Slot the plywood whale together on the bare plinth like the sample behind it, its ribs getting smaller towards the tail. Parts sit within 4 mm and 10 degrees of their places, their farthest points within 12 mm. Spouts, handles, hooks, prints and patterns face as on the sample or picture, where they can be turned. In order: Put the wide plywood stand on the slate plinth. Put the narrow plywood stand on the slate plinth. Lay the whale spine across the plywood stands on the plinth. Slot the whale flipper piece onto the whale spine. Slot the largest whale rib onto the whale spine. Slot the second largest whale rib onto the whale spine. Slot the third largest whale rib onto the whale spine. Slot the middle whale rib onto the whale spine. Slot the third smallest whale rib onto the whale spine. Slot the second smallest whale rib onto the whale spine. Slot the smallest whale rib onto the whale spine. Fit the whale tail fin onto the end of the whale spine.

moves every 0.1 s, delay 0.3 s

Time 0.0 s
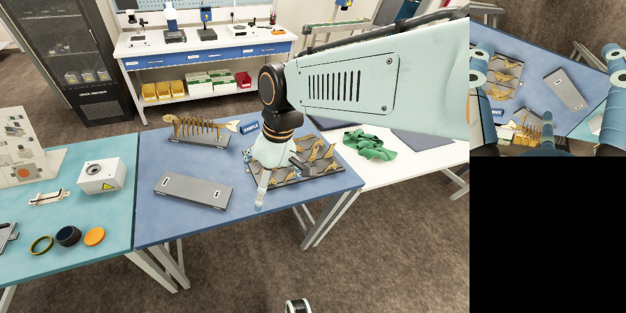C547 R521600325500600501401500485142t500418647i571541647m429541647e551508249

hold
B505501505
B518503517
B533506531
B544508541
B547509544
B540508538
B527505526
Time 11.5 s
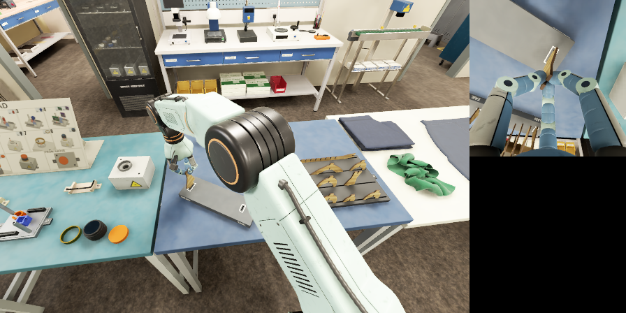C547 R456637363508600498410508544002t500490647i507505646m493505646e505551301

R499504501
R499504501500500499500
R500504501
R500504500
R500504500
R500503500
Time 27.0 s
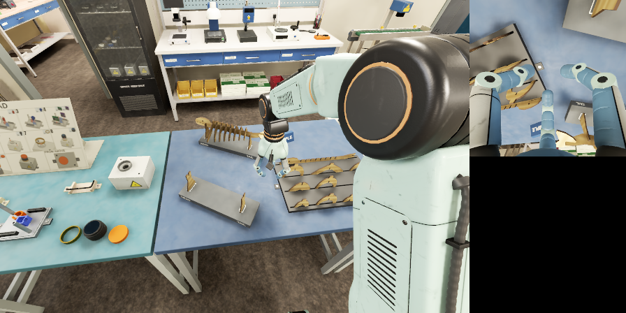C547 R536633362507600494432509573040t500472647i524514647m476514646e545527294

R549510535502517500500
R548510534502517500500
R550511535501517500500
R549512535501517501500
R546515533501516501500
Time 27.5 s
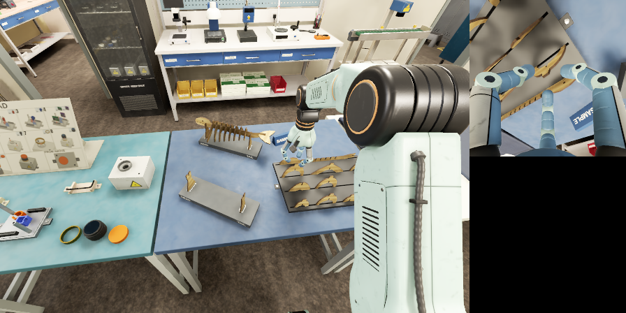C547 R563638382504600494459507591040t500472647i524514647m476514646e557540309

R539522527501512500500
R528527519501508500500
R514524510
R504517503
R499509500
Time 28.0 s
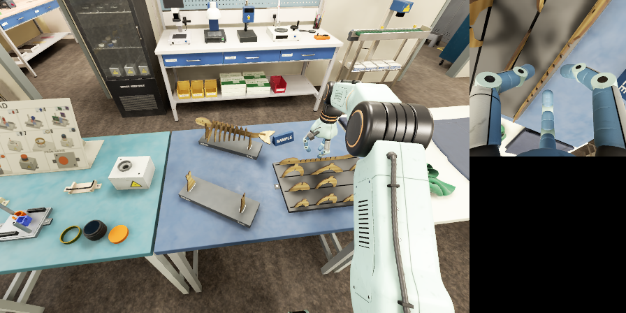C547 R587647398500600493486507599040t500472647i524514647m476514646e569564322

R499503500
hold
hold
R499503500t500506500i495497500m504498500
R499506500
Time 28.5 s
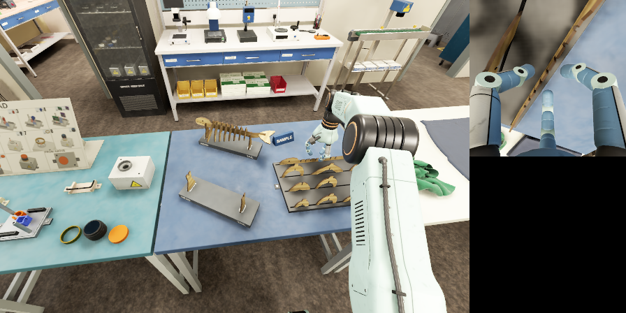C547 R589654400500600494487506599040t500472647i524514647m476514646e570567323

R499510501t500506500i495497500m504498500
R499512501501500499500t500506500i495497500m504498500
R499510500t500505500i495497500m504498500
R500506500t500505500i495497500m504497500
R500504500t500505500i495497500m504497500
Rt500505500i495497500m504497500
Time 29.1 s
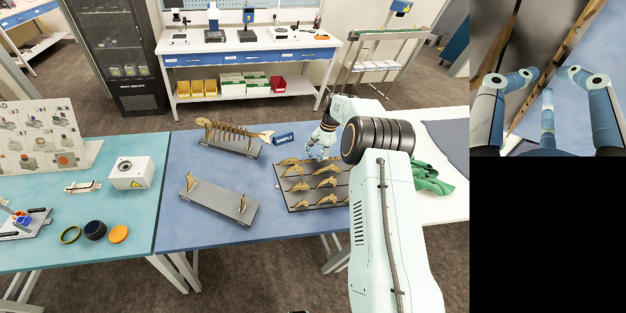C547 R589658400501600495487505599025t500480647i518510647m481511647e570568324

Rt500505500i495497500m504498500
Rt500505500i495497500m505498500
Rt500506500i495497500m505498500
Rt500500499i499499499m505497500
Rm505497500
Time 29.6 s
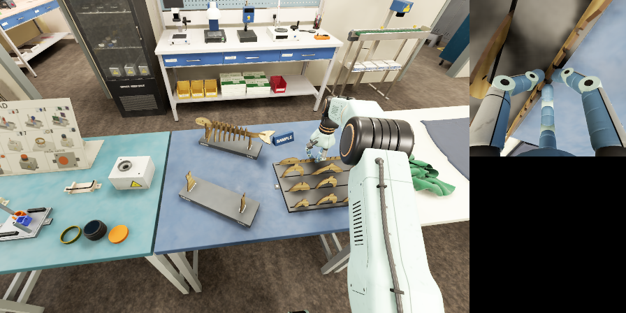C547 R589659401501600495487505599010t500488647i511506647m487507647e570568324

Rt500500499m505496500
Rt500502499i499498499m502498499
Rt500506498i494496497m505496496
Rt500509496i491494495m508495494
R500499500
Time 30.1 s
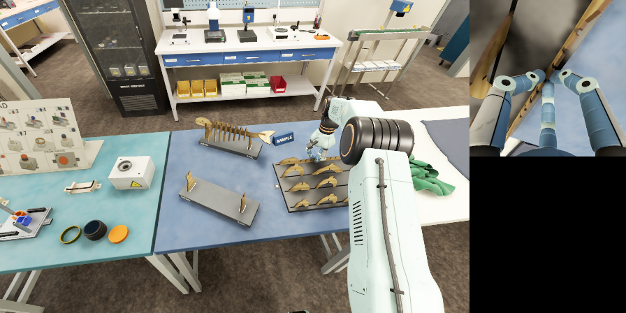C547 R589660401501600495487505599005t500487647i509506647m493505648e570568324

R500497500
R500495500
R500491500m506495496
R500488500
R500489500
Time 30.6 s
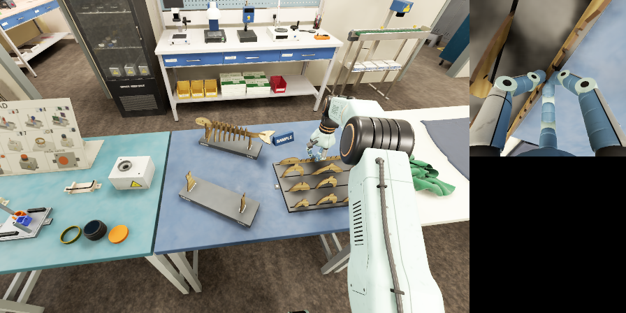C547 R589658400501600495487505599002t500489647i507505646m494505646e570568324

R500493500
hold
hold
R500500500
hold
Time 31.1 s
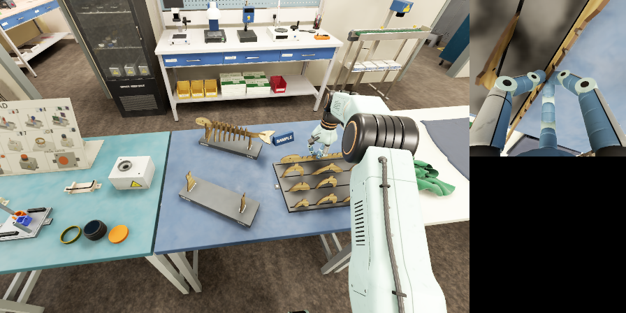C547 R589654400501600495487505599002t500489647i507504646m494505646e570566323

R500499500
R499494500
R497487499
R488479495500501500500
R477473490500503501500
R464473485500505501500i492495495m505495496
R455476481499507500500
R451481479499508500500
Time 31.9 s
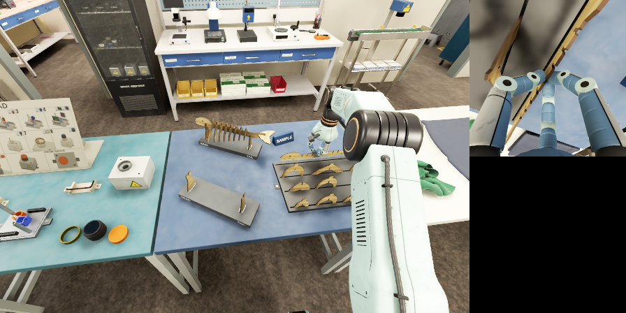C547 R585647399501600495489505599002t500489647i507504646m494505646e567558320

R449484478500509500500i493495496m507495496
R449487477500509501500
R449490478499509501500
R448492478499509501500
R447493478500508501500
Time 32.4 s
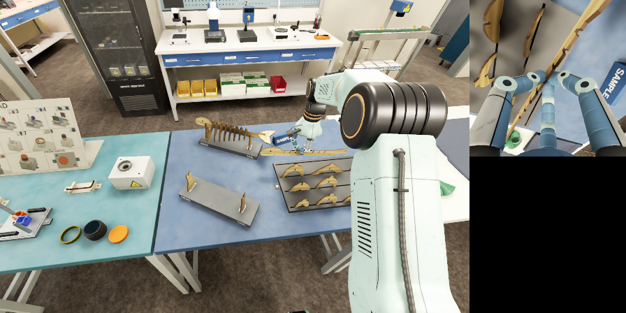C547 R560636388500600496503504600001t500489647i506505646m494505646e554540309

R447494477500508501500
R448494477499509500500
R448495478499509500500
R447496478500509501500
R447496477500509501500
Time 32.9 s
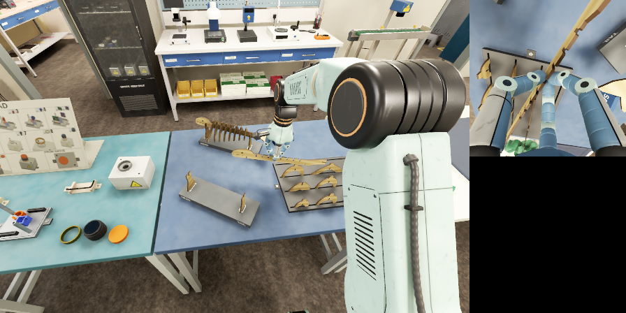C547 R531632375498600496519504598001t500489647i506505646m494505646e542531300

R448496477500509501500
R448498478500508501500
R448499478500508501500
R454501480500506501500
R461503483
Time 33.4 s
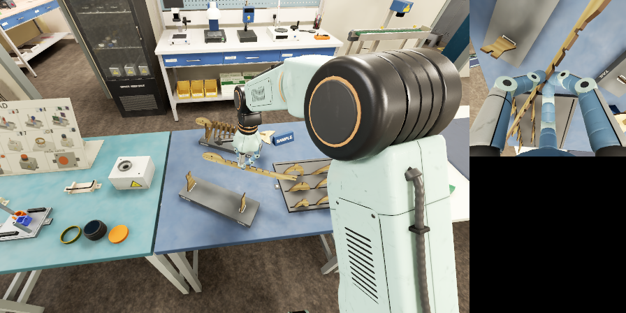C547 R502630362497600497536504593001t500489647i506505646m494505646e532528293

R474505489499501501500
R486506494
R495505498
R499503500
hold
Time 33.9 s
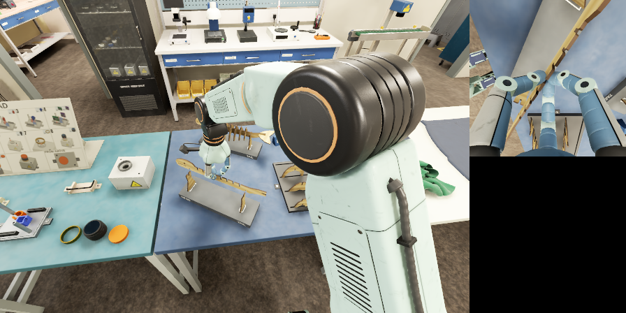C547 R481631353496600497543505590001t500489647i506505646m494505646e525529291

R500501500
hold
hold
R501501499t500509496i491494495m509494494
R501503498500499500500t500513493i485491490m515490490
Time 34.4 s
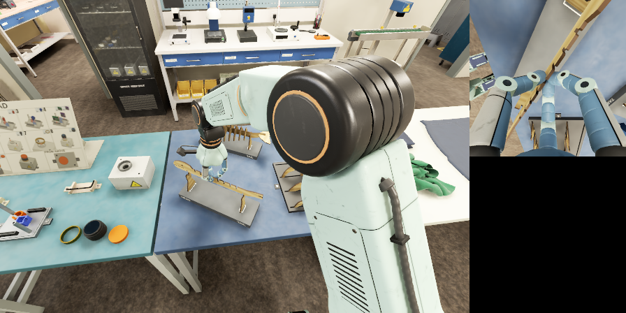C547 R480633352496600496543505590001t500489647i506505646m494505646e525529291

R500505498t500515492i483489488m517489488
R500506499
R500506500t500515492m517489488
R500506500
R500506500
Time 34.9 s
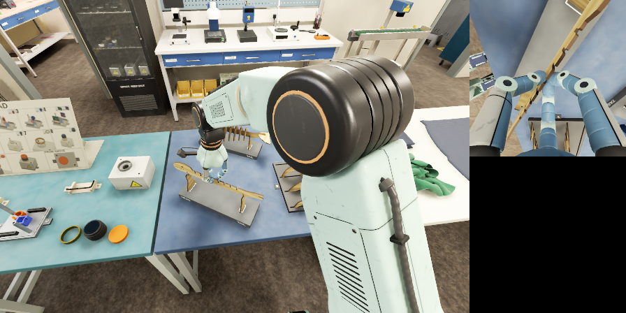C547 R480635352496600496542505591000t500489647i506504645m495504646e524529291

R500505500
hold
R500502500
hold
hold
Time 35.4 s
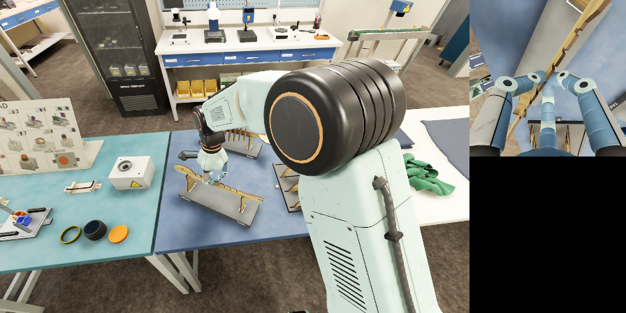C547 R481637352496600496542505591000t500490647i505504645m495504646e524530292

hold
R499499501
hold
R498500501
hold
hold
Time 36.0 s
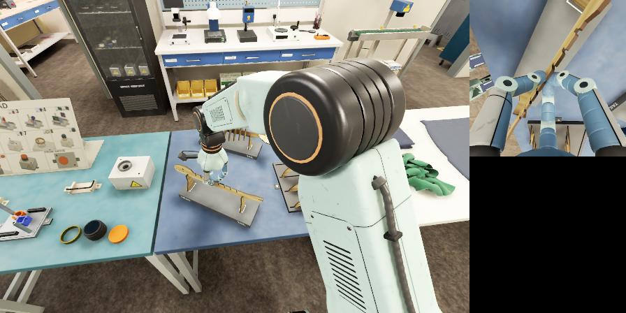C547 R480637352496600496542505591000t500489647i506504645m495504646e524530292

hold
R499503500501500500500t500520488i478487483m522486482
R500506500t500521487i477486481m523486480
R499508500501500500500m524486480
R498510501
R499510500
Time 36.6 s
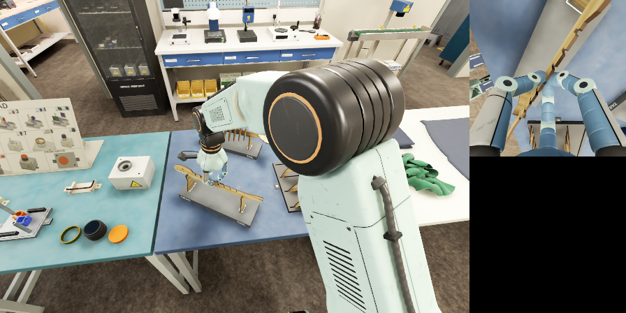C547 R480638352496600497542504591000t500490646i505504645m495504646e524530292

R500512500
hold
hold
R499508500t500519489i478486483m522486482
R499506500t500517490i480487484m520487484
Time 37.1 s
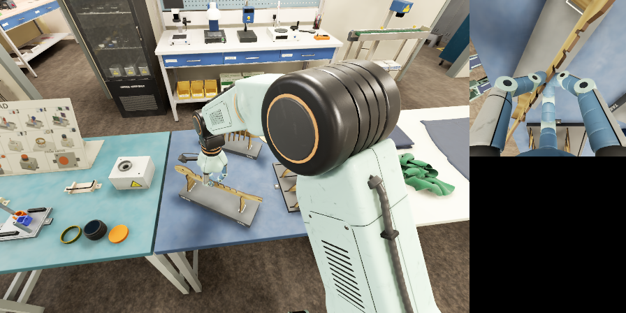C547 R480639352495600498542504591000t500491645i505504645m495504645e523531293

R500505501t500516491i481487486m519487485
R500503501i482488486m519488486
R500502500t500516492i482488487m518488487
R500501500t500515492i483489487
R499501501m517489487
R498501501i483489488
hold
R498501501i484489488
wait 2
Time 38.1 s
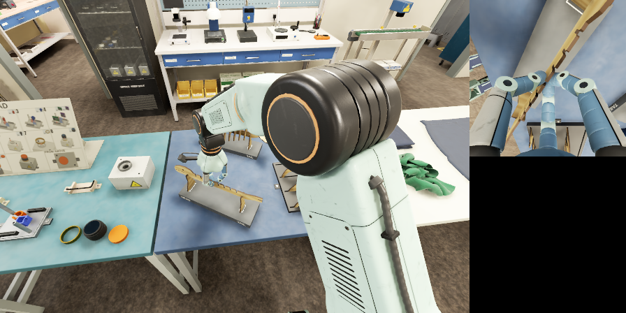C547 R480639352496600498542504591000t500490646i505504645m495504646e523531293

R499500501t500515492
Rm517489488
hold
R499500501
R498500501
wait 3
R499500500
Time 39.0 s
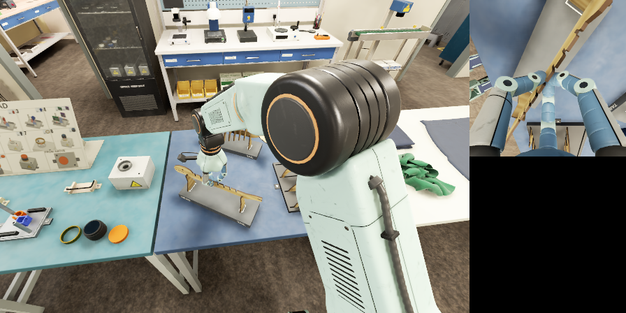C547 R480638352496600498542504591000t500490646i505504645m495504646e523531293

hold
R499500501
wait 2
R500502500500500502500t500517490i481488485m520487485
R501504499500500503500t500520488i478486482m523486481
R501506500i477486481
R500508500m523485480
R499509500
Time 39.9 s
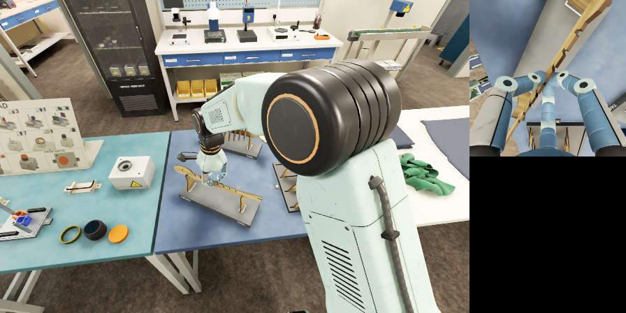C547 R480638352494600498541505591000t500490646i505504645m495504646e524530292

R500508500500500500500t500520488
hold
R499504500
hold
Rm523485481
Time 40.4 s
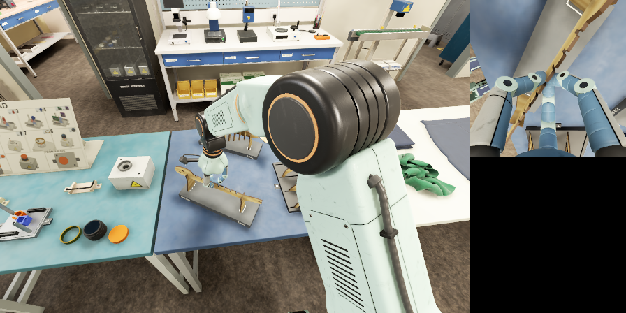C547 R480641352493600498541505591000t500490646i505504645m495504645e524531293

Rt500515492i482489487m518488487
R500502500t500505497i494496496m507496496
R500500500t500499500i501500500m499500500
Rt500497500i502501500m497501500
R500499500t500495500i504502500m496502500
R501494501t500483500i515508500m485508500
R505488502i519509500m482509500
R516481504500499500500t500490500i514506500m487506500
R528478507500498500500i506503501
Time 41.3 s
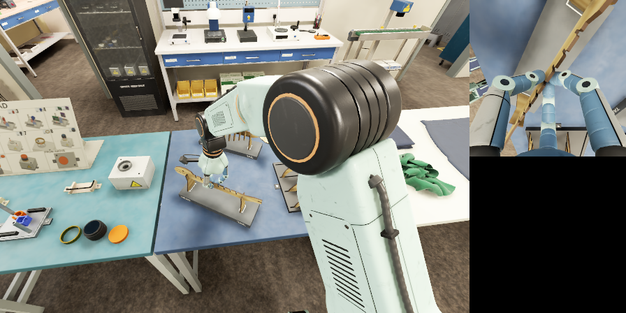C547 R480641352493600498541505591006t500487646i508506646m492506646e524531293

R541480511500495500500
R551486513500493499500
R556493515500492499500
R556497515500492499500
R555500515500491498500
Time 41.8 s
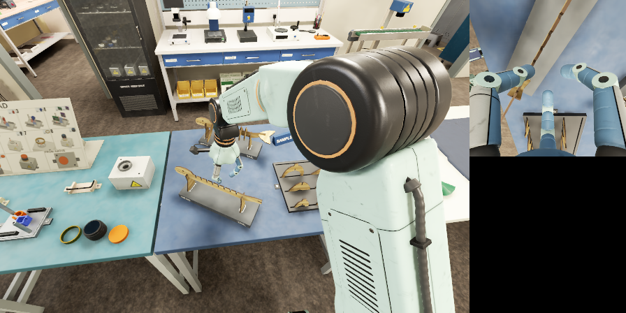C547 R495631356493600498536505593040t500472646i524514647m476514646e533525290

R556502515500491498500
R555504514500492499500
R555505514500492499500
R556505515501491498500
R555506515501491498500
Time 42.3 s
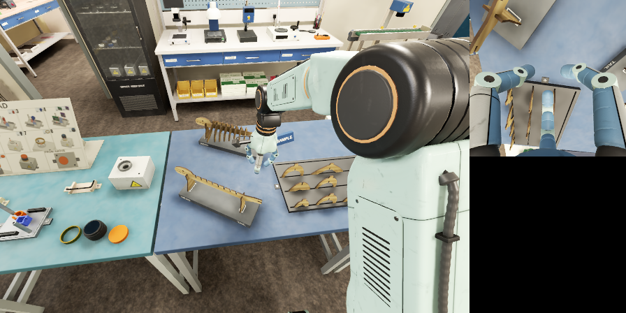C547 R526630365495600497521504598040t500472646i524514647m476514646e544526293

R555507515500492499500
R556507515500492499500
R556508515501491498500
R555508514501491498500
R554509514501492498500
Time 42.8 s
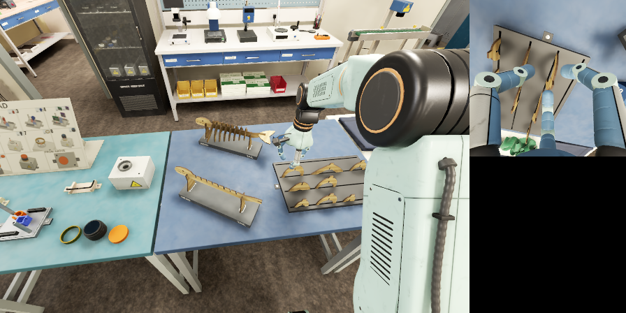C547 R557633373497600496505504600040t500472646i524514647m476514646e555531300

R554510514500493499500
R548511513500495499500
R540512510501497499500
R527511507501498499500
R515509504
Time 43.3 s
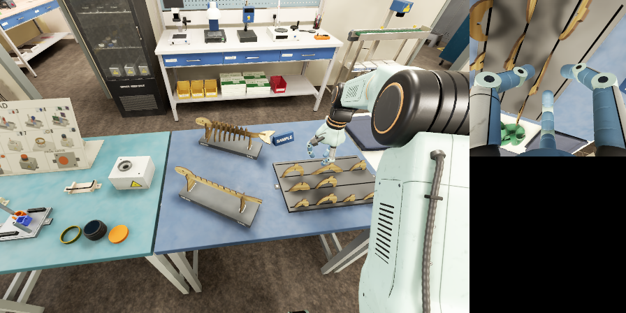C547 R587638381499600496490504599040t500472646i524514647m476514646e568541308

R506505502
hold
hold
hold
R500502500t500504500i496497500m503498500
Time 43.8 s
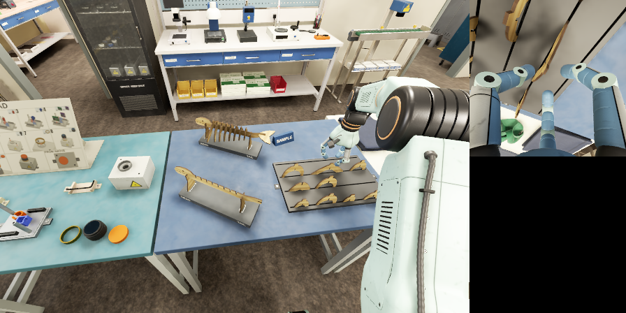C547 R598642384500600497487503599040t500472646i524514647m476514646e572546311

R500505501
R499510502t500504500i496497500m503498500
R499512503t500504500i495497500m503498500
R500510502t500504500m503498500
R500507501t500504501i495497500m503498501
Rt500504501i495497500m503498501
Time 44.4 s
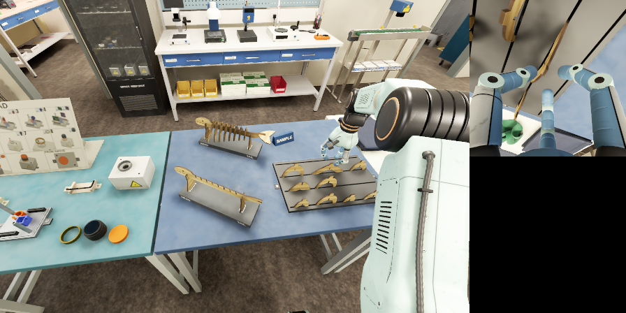C547 R597645385500600497487503599031t500476646i520511647m479512646e572548312

Rt500505500i495497500m504498500
Rt500506500i495497500m505497500
Rt500506500i495497500m505497500
Rt500506500i495497500m505497500
Rt500501499i495497499m505497499
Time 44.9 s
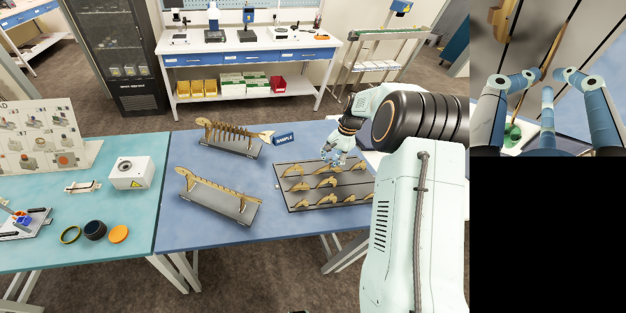C547 R597648385500600497487503599018t500483647i513507647m484509647e573549313

Ri495497500m505497500
Ri499499500m505497500
Rm505498500
Rm505497499
Rt500504498i494497497m504498497
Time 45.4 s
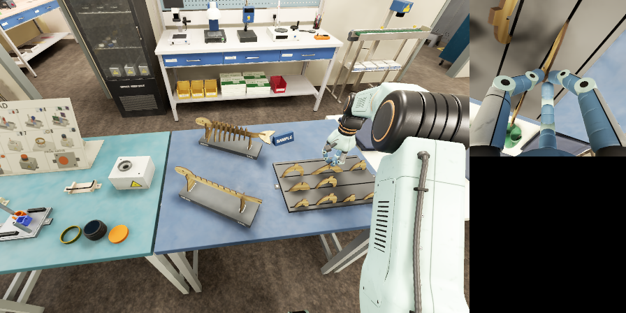C547 R597648385500600497487503599006t500486647i507504647m491505647e573549313

Rt500508496i489494494m507496494
R500498499m507496495
R500495497t500507497
R500491497
R500489498
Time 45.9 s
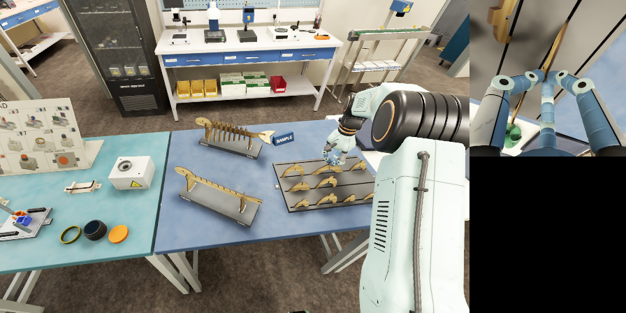C547 R597648385500600497487503599002t500487646i505503647m493503646e573548313

R500490499
R500492499
hold
hold
hold
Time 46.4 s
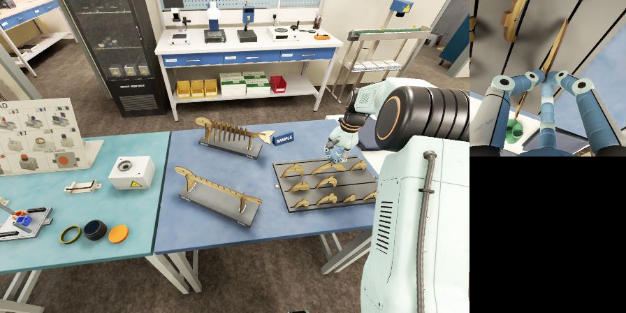C547 R597643384500600497487503599001t500487646i505503647m493503646e572546311

hold
R500494500
R498487500
R490477499500499500500
R480469497500497500500
R467466494500494500500
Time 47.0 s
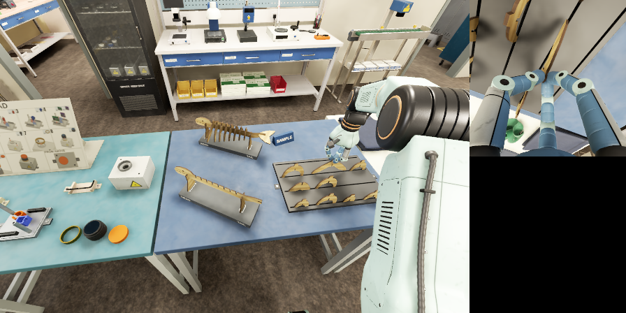C547 R597640384500600497487503599001t500487646i505503647m493503646e572544310

R456470492500490501500
R449475492500488501500
R447481491500487501500
R445485490500487501500
R445487490500487501500
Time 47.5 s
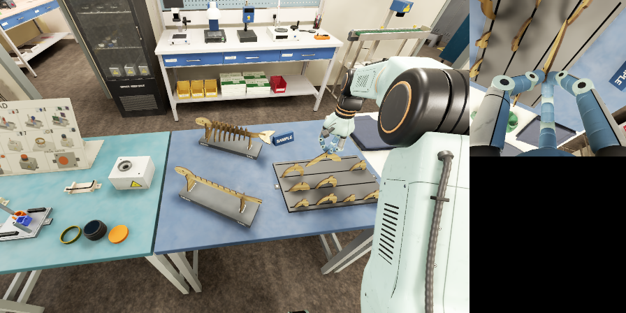C547 R581625381500600498476502597001t500487646i505503647m493503646e562533302

R445490491500487501500
R444492491500487502500
R445494490500488502500
R444494490500487501500
R443495490500487501500
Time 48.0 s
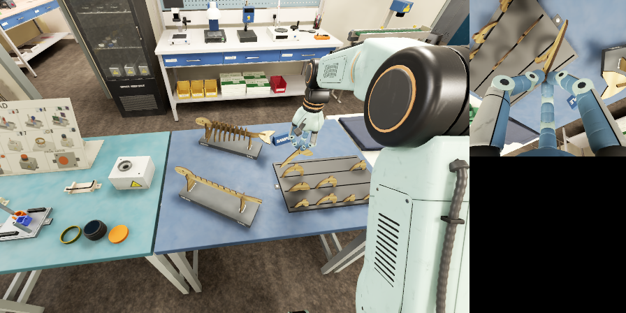C547 R550617376500600498453502588001t500487646i505503647m493503646e550526294

R444497491500487501500
R444498491500487502500
R444498490500487502500
R445500490501488501500
R443501490501487501500
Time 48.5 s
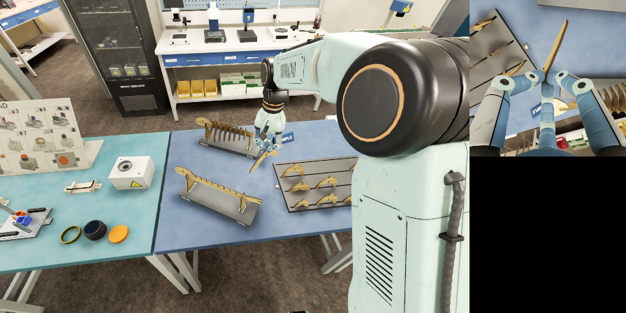C547 R519615370499600499432500574001t500487646i505503647m493503646e539525291

R443502490500487502500
R445505490500488502500
R446509490500488501500
R447513491501489501500
R456518493501493501500
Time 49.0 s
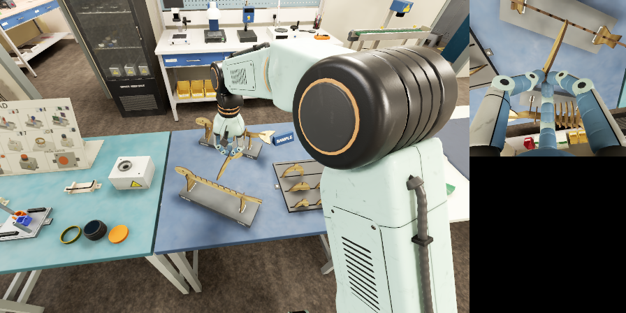C547 R488615364498600499417499555001t500487646i505503647m493503646e527528292

R466522494500496501500
R481520496
R493515499500499501500
R499509500
R500504500
